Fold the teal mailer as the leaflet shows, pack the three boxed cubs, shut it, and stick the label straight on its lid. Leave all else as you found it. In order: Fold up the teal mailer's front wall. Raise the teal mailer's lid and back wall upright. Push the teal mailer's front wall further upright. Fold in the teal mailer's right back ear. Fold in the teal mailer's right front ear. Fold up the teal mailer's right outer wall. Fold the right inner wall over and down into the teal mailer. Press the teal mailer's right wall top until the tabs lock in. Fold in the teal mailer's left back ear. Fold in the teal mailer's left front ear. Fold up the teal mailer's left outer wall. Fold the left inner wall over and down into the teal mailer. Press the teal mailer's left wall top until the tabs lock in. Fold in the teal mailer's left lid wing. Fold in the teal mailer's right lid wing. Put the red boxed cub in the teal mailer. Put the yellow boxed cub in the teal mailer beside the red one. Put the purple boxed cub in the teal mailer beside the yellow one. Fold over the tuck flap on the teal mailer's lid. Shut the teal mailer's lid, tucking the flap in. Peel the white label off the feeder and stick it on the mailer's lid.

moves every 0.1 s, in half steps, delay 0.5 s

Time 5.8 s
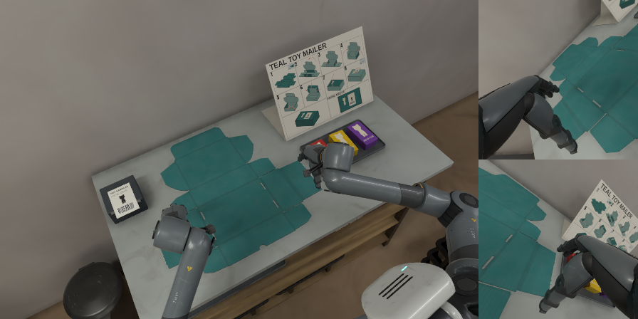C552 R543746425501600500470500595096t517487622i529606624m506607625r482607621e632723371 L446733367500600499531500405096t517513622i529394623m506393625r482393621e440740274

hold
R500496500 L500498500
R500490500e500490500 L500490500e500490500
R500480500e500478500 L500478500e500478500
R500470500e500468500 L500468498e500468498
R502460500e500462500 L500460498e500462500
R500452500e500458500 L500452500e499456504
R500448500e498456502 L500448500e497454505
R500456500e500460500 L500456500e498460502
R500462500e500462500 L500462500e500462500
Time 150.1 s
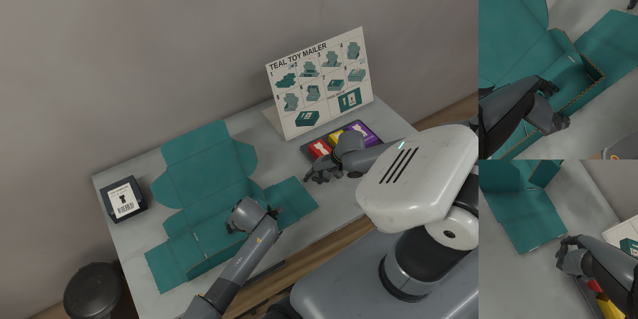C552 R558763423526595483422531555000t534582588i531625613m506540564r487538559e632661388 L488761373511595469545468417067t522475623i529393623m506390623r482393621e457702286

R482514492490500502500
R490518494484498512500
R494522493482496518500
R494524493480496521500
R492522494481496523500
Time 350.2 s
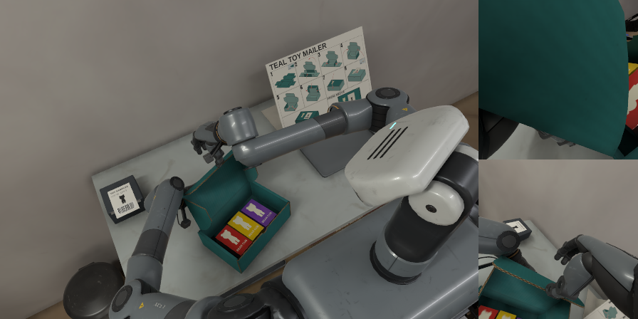C552 R468695404497600502431496572053t516512623i527581625m506581625r487540567e576658403 L462756402525596511431526432085t517504624i528403625m506403625r487459567e440684301

R517502486t500502499
R519502485
R517502486
R517502486
R517502486
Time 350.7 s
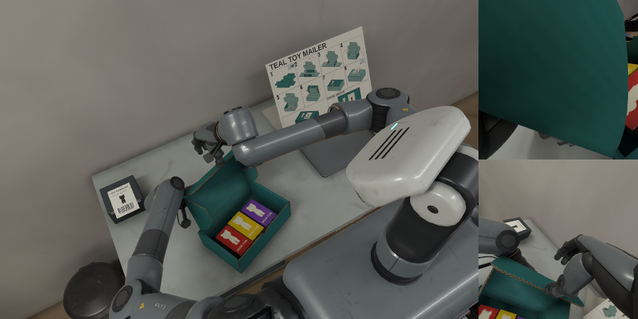C552 R469695404497600502432497573053t517512624i527581625m506581625r487540567e577658403 L463756402525596511431526432085t517504624i528403625m506403625r487459567e440684301

R519502485
R519500483
R517492486t500500501e511492504
R510476492t500499500
R505466495t500499500
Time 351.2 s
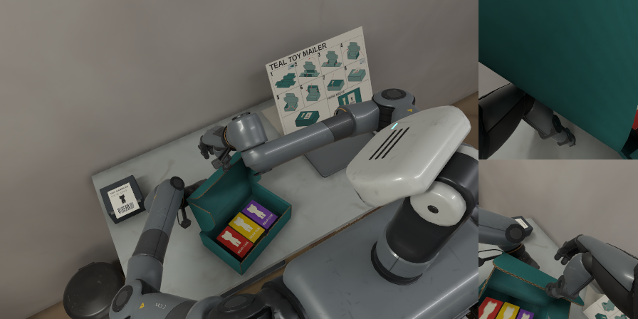C552 R473695400497600503432496573052t517513623i527581625m506581625r487540567e580659404 L463756402525596511431526432085t517504624i528403625m506403625r487459567e440684301

R502476498
hold
hold
hold
R489504496500496500500 L497500488500494500500
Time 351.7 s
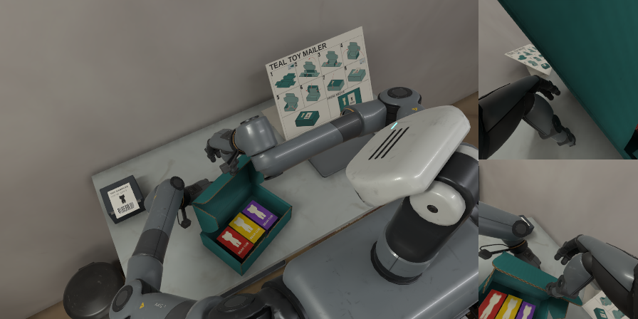C552 R478693396497600503432496573051t517513624i527581625m506581625r487540567e583658404 L463756402525596511431526432085t517504624i528403625m506403625r487459567e440684301

R476508493500492500500 L497500476500490500500e482494465
R472510492500492500500 L497500470500488500500
R472510492500492500500 L497500470500488500500
R472510492500492500500 L496500472500488500500
R474510494500492500500 L498500472500488500500
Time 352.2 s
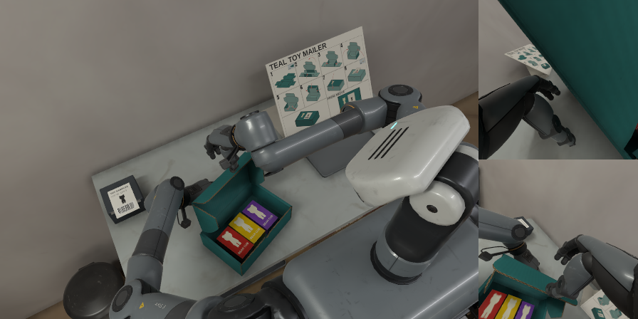C552 R478690396497600502432496573052t517513623i527581625m506581625r487540567e583657404 L463756402525596511431526432085t517504624i528403625m506403625r487459567e440684301

R474510494500492500500 L498500472500488500500
R476508495500494502500 L498500474500490500500
R485504495500496502500 L498500484500494498500
Lt499500500
R500500500 L500500500
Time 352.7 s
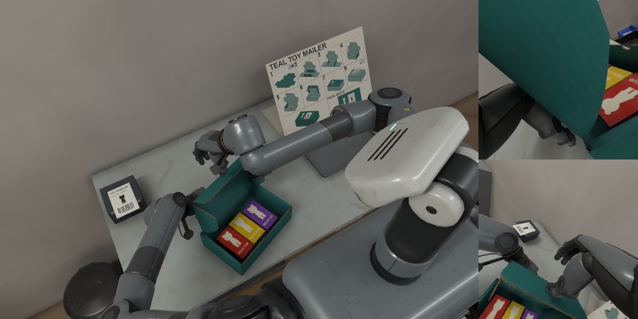C552 R470693394498600502426497567052t517513623i527581625m506581625r487540567e577658403 L461756394523596514440526424085t517504624i528403625m506403625r487459567e435682291

R502500502 L502500502
R504502499 L502500500
R511514487 L501500496
R523526476e516508500 L501500496
R531530473500498500500 L503500497
